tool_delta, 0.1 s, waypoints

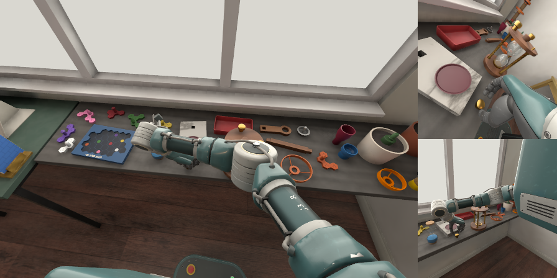R -85 620 352, 0 100 1, 100 0 6, 34, tips 15 22 124, 24 71 125, 7 72 125, -10 41 65, -21 40 58. Base. Camera 668, 0 80 60, 100 0 0

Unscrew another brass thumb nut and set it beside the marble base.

R505520411500500511501t500499500i500500500m500500500r500499501l500499501 B500500500
